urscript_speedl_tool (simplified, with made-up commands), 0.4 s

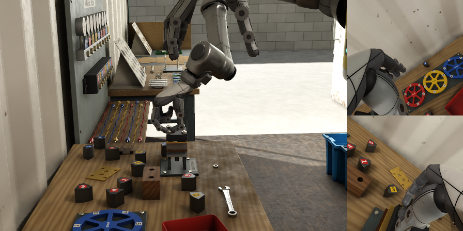R -21 374 1263, 0 100 1, -100 0 1, 0, tips 18 38 123, 20 62 123, 7 47 76, -11 44 68. L 60 83 729, 0 100 0, 100 0 2, 104, tips 9 10 133, 25 -112 135, 6 -113 135, -11 -113 131. Base. Camera 1349, 0 25 97, 100 2 0

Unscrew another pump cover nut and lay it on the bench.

right: speedl(in_tool([0.002, 0.003, 0.001, -0.01, 0.01, -2.12]), a=5)
right: rq_move(255)
right: set_thumb([0.000, 0.002, -0.002])
right: set_index([0.000, 0.000, 0.000])
right: set_middle([0.000, 0.000, -0.004])
right: set_ring([0.000, 0.000, 0.000])
left: speedl(in_tool([0.001, 0.000, 0.000, 0.00, 0.00, 0.00]), a=5)
left: rq_move(0)
left: set_thumb([0.000, 0.000, 0.000])
left: set_index([0.000, 0.000, 0.000])
left: set_middle([0.000, 0.000, 0.000])
left: set_ring([0.000, 0.000, 0.000])
set_base([0.000, 0.000, 0.000])
